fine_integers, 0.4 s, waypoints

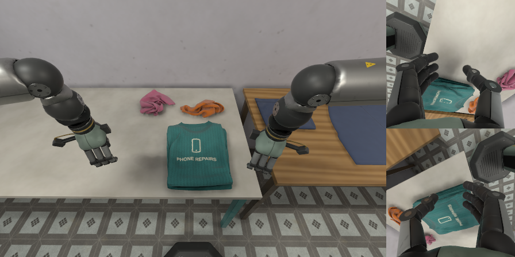R 418 -226 192, 8 1 -100, -93 35 -7, 49, tips 0 -35 145, 23 33 147, 0 32 147, -23 33 146. L 444 304 192, 8 0 -100, 94 33 8, 49, tips 0 34 145, 23 -32 147, 0 -32 147, -23 -32 146. Base. Head 0 48. Camera 131 -2 665, 67 0 -74, 0 -100 0
41850,-22575,19191,-17520,25235,-617,4937,0,-3461,14502,2303,3252,14684,0,3246,14660,-2303,3259,14643,44418,30384,19221,17755,25101,724,4902,0,3422,14513,2303,-3239,14680,0,-3250,14658,-2303,-3239,14637,0,0,0,-18,8372

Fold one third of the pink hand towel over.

41836,-22445,19239,-17529,25248,-627,4991,0,-3441,14508,2303,3242,14686,0,3205,14663,-2303,3237,14646,44401,30522,19190,17749,25095,692,4919,0,3465,14518,2303,-3198,14682,0,-3241,14660,-2303,-3191,14640,8927,5737,-33,-16,8375
